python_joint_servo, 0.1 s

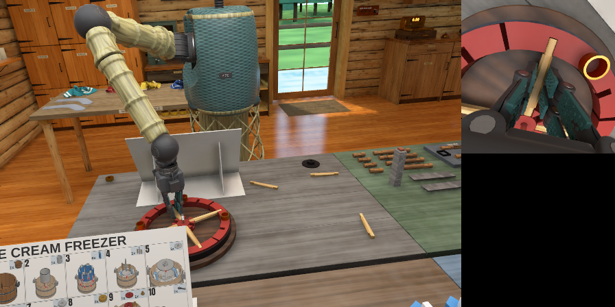R joints 113 28 27 97 -67 -38 23, 758 -243 53, 1 1 -100, -40 92 0, 15. Torso joints 746. Base. Camera 1705 -114 696, -90 7 -43, 10 99 -5
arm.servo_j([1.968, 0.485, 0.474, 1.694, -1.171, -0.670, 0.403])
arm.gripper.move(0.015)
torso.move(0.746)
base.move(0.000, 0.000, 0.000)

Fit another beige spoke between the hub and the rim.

arm.servo_j([1.967, 0.486, 0.474, 1.693, -1.170, -0.670, 0.401])
arm.gripper.move(0.030)
